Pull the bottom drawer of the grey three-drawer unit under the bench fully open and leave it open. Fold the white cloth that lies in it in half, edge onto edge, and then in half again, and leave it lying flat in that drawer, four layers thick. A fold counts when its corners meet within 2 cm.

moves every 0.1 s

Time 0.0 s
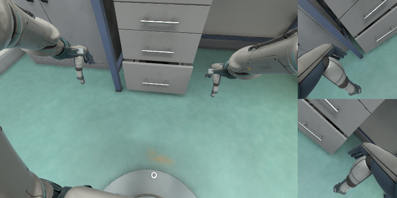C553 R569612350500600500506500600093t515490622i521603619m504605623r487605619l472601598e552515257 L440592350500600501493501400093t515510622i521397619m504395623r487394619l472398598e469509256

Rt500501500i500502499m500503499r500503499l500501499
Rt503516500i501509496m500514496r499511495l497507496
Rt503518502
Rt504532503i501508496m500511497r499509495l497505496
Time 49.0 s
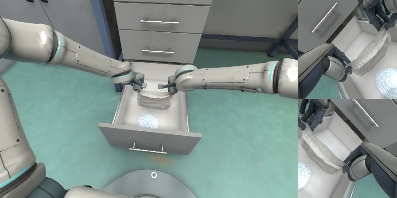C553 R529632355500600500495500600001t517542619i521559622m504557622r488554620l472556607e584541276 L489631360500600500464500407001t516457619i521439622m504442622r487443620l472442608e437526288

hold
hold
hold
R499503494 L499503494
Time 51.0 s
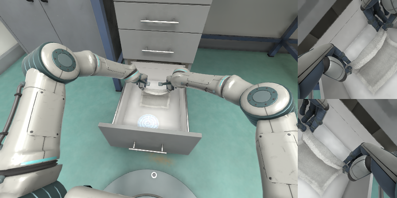C553 R532659383501600499495501600001t517542619i521559622m504557622r488554620l472556607e570571290 L491658388499600499464499407001t516457619i521439622m504442622r487443620l472442608e446556309

R500516504 L500516504
R500508502 L500509502
hold
L500499500
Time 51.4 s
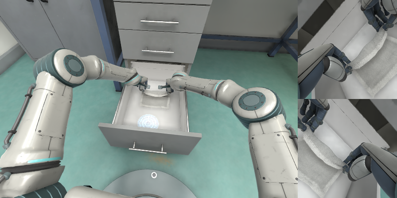C553 R532664384501600500495500600001t517542619i521559622m504557622r488554620l472556607e568574291 L492662389500600500465500407001t516457619i521439622m504442622r487443620l472442608e448560310

hold
hold
hold
R498502496 L499502496
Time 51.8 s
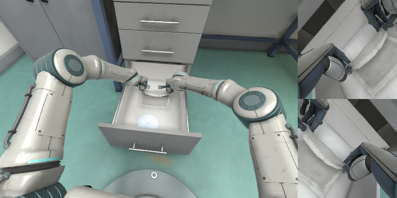C553 R532664383501600500495500600001t517542619i521559622m504557622r488554620l472556607e568574291 L491662389500600500465500406001t516457619i521439622m504442622r487443620l472442608e448559310

R496504491500499501500 L497504491500498500500
R495506486500498501500e506495498 L494506487500497500500e517486496
R495508483500497500500e506495498 L493507485500497500500e507490497
R494509483e504495499 L494509484500497500500e489499500
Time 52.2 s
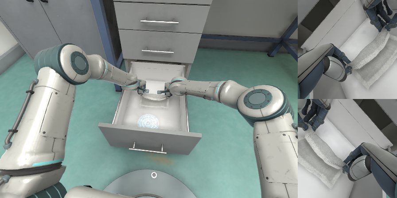C553 R530666378500600500492500600001t517542619i521559622m504557622r488554620l472556607e570572291 L489664384499600500467500405001t516457619i521439622m504442622r487443620l472442608e452555308

R496509486500498500500 L496510485500497500500
R497510487 L497510487500498500500
R498508490500499500500 L498507491500499500500
R498504494 L499504495
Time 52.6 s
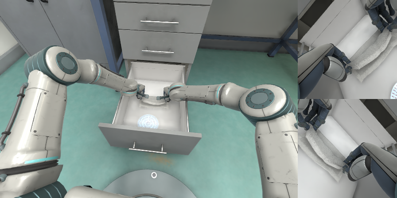C553 R529670372500600500490500599001t517542619i521559622m504557622r488554620l472556607e571571290 L488669378500600500471500404001t516457619i521439622m504442622r487443620l472442608e445558309

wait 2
R500500500
hold
R500500501
R500499503 L499499500
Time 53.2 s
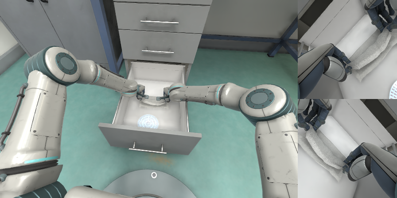C553 R529671372500600500490500599001t517542619i521559622m504557622r488554620l472556607e571571290 L488669378500600500471500404001t516457619i521439622m504442622r487443620l472442608e444558309

R499498505 L498499500
R499498505
hold
R500500501
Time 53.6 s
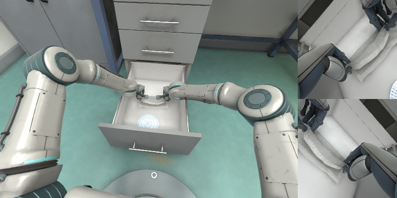C553 R528670374500600500490500599001t517542619i521559622m504557622r488554620l472556607e570571290 L488669378500600500471500404001t516457619i521439622m504442622r487443620l472442608e444558309

hold
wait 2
Rt499501500i499497499m500501500r500503500l500503500 Lt500499500i499501500m500500499r500498500l500497500
Rt499491502i500505501m500508501r500511500l500510501 Lt499509502i500495501m500493500r500491500l500491500
Rt498483503i500511501m500513501r500515500l501511501 Lt499518503i500491501m500488501r500487500
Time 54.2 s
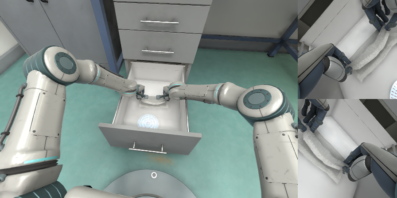C553 R528670374500600500490500599004t516541619i521559622m504560622r488558620l472560608e570571291 L488669378500600500471500404004t516458619i521438622m504440622r487440620l472438608e444558309

Rt499482503i500512501m500512501r500510500l500513500 Lt499519503i500491501m500488501r500491500l500489500
Rr500508500l500509500 Li500494500r500493500l501493500
Rt500495500l500506500 Lt500505500l500494500
Ll500497500
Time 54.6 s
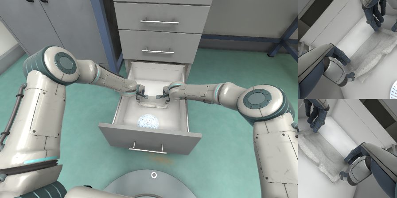C553 R528670374500600500490500599033t515524622i521571623m504571623r488571620l472573608e570571291 L488669378500600500471500404033t515476622i521429623m504428623r487429620l472427608e444558309

hold
hold
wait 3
R501495499 L501498500500502500500
R502488498 L503495499500506500500
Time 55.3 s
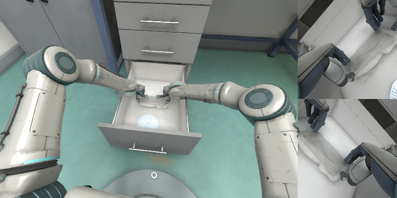C553 R528669374500600500490500599033t515524621i521571623m504572623r488572620l472573608e571571290 L488668378500600500470500405033t515476622i521429623m504428623r487428620l472426608e444557309

R504475497500499500500 L507492498500511499500
R505463494 L510490498500515499500
R506454493e516468488 L510488498500516500500
R506449492e518468485 L511488498500517500500
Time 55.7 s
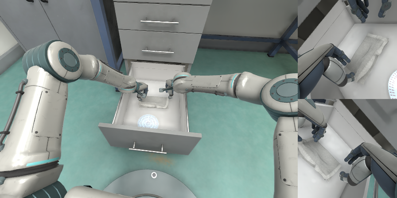C553 R531652371500600501489499599033t515524621i521571623m504572623r488572620l472573608e576559287 L492664377500600500448500415033t515476622i521429623m504428623r487428620l472426608e448553308

R510449488500498500500e522469481 L512490498500517500500
R516453484500497500500e526471477 L514494498500517500500
R526465477501495500500e534478472 L517499498501517500500
R535481470502493500500e541486467 L518502498501517500500
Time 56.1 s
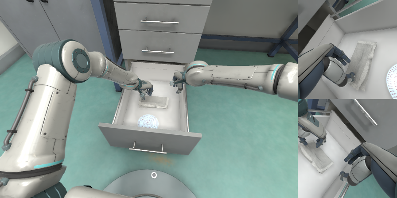C553 R540634363500600503483497599033t515524621i521571623m504572623r488572620l472573608e587547277 L499662376500600501428501431033t515476622i521429623m504428623r487428620l472426608e454552307

R540492467502492501500e545494463 L519503498501517500500
R541495466503492501500e545501459 L519502498501517500500
R538498467503492501500e540506459 L519503498501517500500
R535498469502493501500e535509459 L519503498501517500500
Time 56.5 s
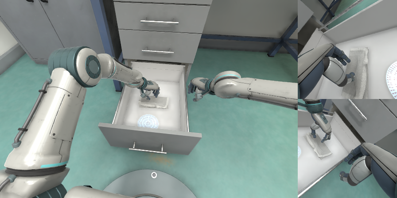C553 R555632350498600507473493596033t515524621i521571623m504572623r488572620l472573608e606546259 L506663375499600503414501450033t515476622i521429623m504428623r487428620l472426608e459556308

R526499477501495500500 L519502498502517500500
R518500485501496500500 L519503498502517500500
R509500493 L519503499501517500500
L519503499501517500500
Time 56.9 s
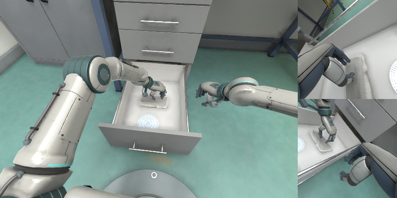C553 R563631343497600509467491594033t515524621i521571623m504572623r488572620l472573608e614549249 L515664375500600505403501477033t515476622i521429623m504428623r487428620l472426608e464562309

L519502498501516500500
L519502498501516500500
L515502499501513500500
L510502499501509500500
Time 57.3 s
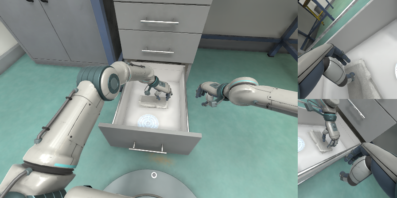C553 R563631343497600508467491594033t515524621i521571623m504572623r488572620l472573608e614549249 L522665374500600507400500498033t515476622i521429623m504428623r487428620l472426608e468570310

L506501499501505500500
L502500500500502500500
hold
L500500500
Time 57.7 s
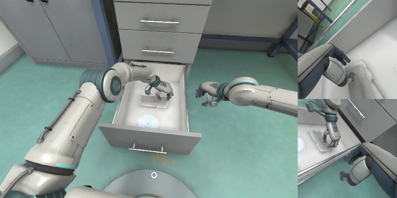C553 R563631343497600508467491594033t515524621i521571623m504572623r488572620l472573608e614549249 L523665374500600507400500502033t515476622i521429623m504428623r487428620l472426608e469572310

hold
L496500501500500501500
L490499502500500503500
L479499504500500506500e500492498
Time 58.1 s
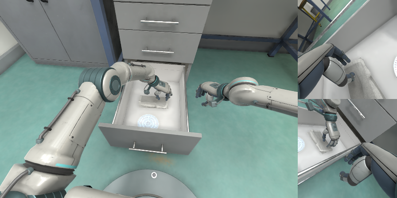C553 R563631343497600508467491594033t515524621i521571623m504572623r488572620l472573608e614549249 L520665375497600507400497502033t515476622i521429623m504428623r487428620l472426608e469571310

L469499505500499509500e502490499
L461499506500499512500e498489499
L456499507501499514500e498489499
L453499507501499515500
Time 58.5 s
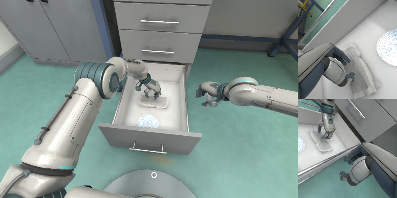C553 R563631343497600508467491594033t515524621i521571623m504572623r488572620l472573608e614549249 L502664377479597507402479500033t515476622i521429623m504428623r487428620l472426608e468566309

L453499507500499515500
L457500507500499513500
L464503505500500511500
L476508501500500508500
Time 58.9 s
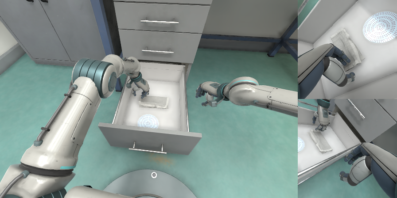C553 R563631343497600509467491594033t515524621i521571623m504572623r488572620l472573608e614549249 L484665379462592507408462499033t515476622i521429623m504428623r487428620l472426608e467565309

L490514498
L497514496
L499510495
L500507494
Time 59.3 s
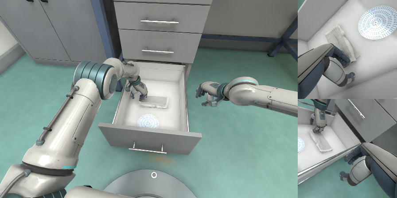C553 R563631343497600508467491594033t515524621i521571623m504572623r488572620l472573608e614549249 L482670378460591507408460499033t515476622i521429623m504428623r487428620l472426608e467567309

L500507494
L500506495
L500505496
L500503497
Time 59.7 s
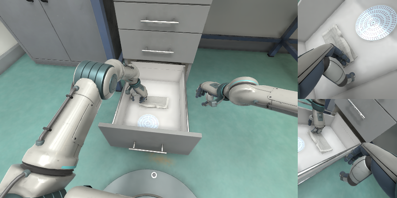C553 R563631343497600508467491594033t515524621i521571623m504572623r488572620l472573608e614549249 L482672376460591507408460499033t515476622i521429623m504428623r487428620l472426608e467567309

hold
L501496499
L501491499
L503482500
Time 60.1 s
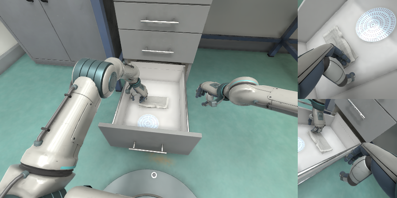C553 R563631343497600508467491594033t515524621i521571623m504572623r488572620l472573608e614549249 L482670375460591507408460499033t515476622i521429623m504428623r487428620l472426608e468565309

L507476500500500499500
L520482499501500495500
L535495498501501492500e507499498
L543501498500501490500e509507499
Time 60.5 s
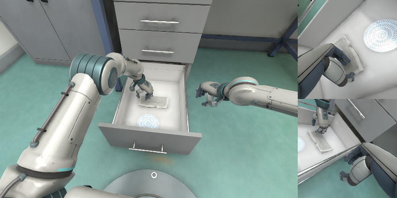C553 R563631343497600508467491594033t515524621i521571623m504572623r488572620l472573608e614549249 L491664375466594508406466499033t515476622i521429623m504428623r487428620l472426608e469560308

L545503498500501490500
L545503498501501489500
L545504498501501489500
L541503498501500490500
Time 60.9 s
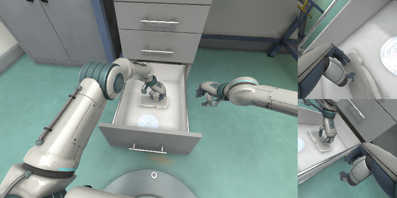C553 R563631343497600508467491594033t515524621i521571623m504572623r488572620l472573608e614549249 L514666374483598509401483500033t515476622i521429623m504428623r487428620l472426608e472566308

L536503498501500491500
L528502499501501493500
L517501500500501496500
L509501500500500498500
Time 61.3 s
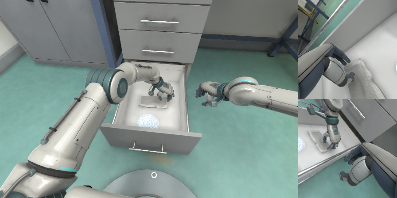C553 R563631343497600508467491594033t515524621i521571623m504572623r488572620l472573608e614549249 L524666374491599510400491501033t515476622i521429623m504428623r487428620l472426608e474570308

hold
hold
hold
L501502501499501501500t500499500i500499500m500501500r500503500l500503500
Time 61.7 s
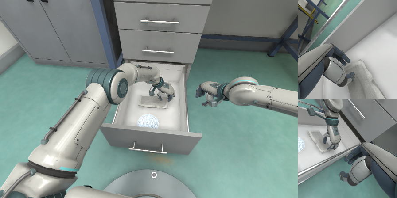C553 R563631343497600508467491594033t515524621i521571623m504572623r488572620l472573608e614549249 L525666374492599510400492501033t515476622i521429623m504428623r487428620l472426608e474571308

L502507502498501502500t500494499i500502500m500502499
L504513502497502503500t500498500i500503500m500503500
L504516502497502504500t500497500i500501500m500502500
L503516501498502503500t500501501i500501500
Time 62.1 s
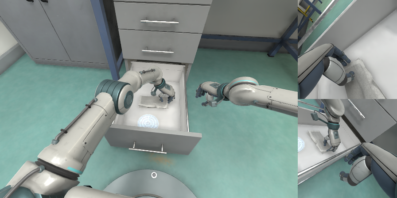C553 R563631343497600508468491594033t515524621i521571623m504572623r488572620l472573608e614549249 L526671375488599507401488504027t515473621i521431623m504431623r487431620l472429608e477581307

L502513501t500496500i500502500
L501510501t500501500i500501500
L500508500t500501500
hold
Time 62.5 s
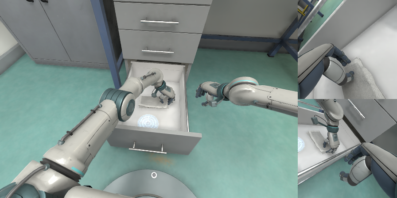C553 R563631343497600509467491594033t515524621i521571623m504572623r488572620l472573608e614549249 L527676375487599506401487505026t515473622i521433623m504433622r487431620l472429608e478590306

L499504499
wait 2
Lt500496500i500503500m500503501r500506500l500505500
Li500508500
Lt500496500i500503500m500503501r500506500l501505500
Lt500496500i500503500m500504501r500505500l501506500
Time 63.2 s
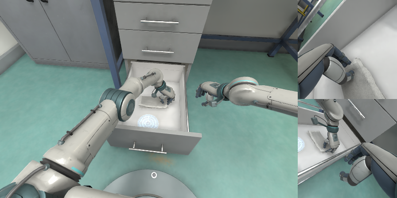C553 R563631343497600509467491594033t515524621i521571623m504572623r488572620l472573608e614549249 L527676375487599507401487505018t515470622i521438623m504437622r487437620l472434608e478590306

Lt500496500i500503499m500504500
Lt500496500l500503500
Lt500499499i500499500m500499500r500504500l500504500
Lt500495498i500501500m500499500
